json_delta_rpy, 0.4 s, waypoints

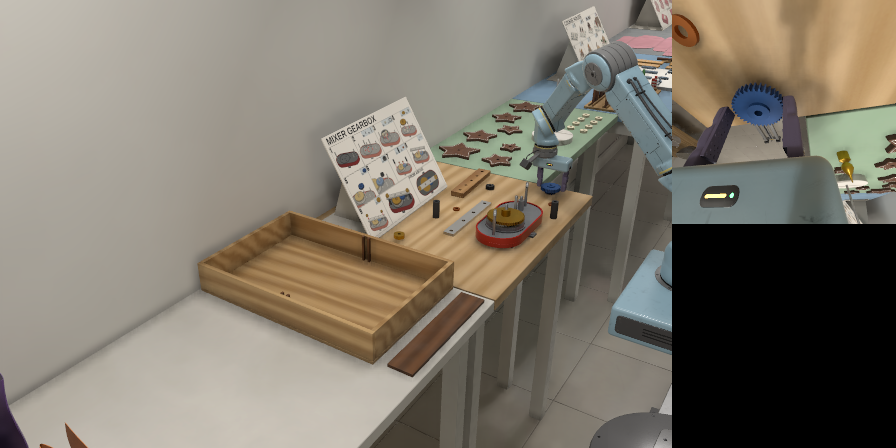R 536 -239 879, 0 0 -100, 100 1 0, 60. Base. Camera -121 1568 1702, 56 -70 -46, -79 -61 -4

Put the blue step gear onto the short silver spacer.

{"arm": {"position": {"x": -0.6, "y": -0.6, "z": -4.5}, "rotation": {"roll": -0.1, "pitch": 0.2, "yaw": -0.3}}, "base": {"forward": 0.0, "left": 0.2, "turn_left": 0.0}}
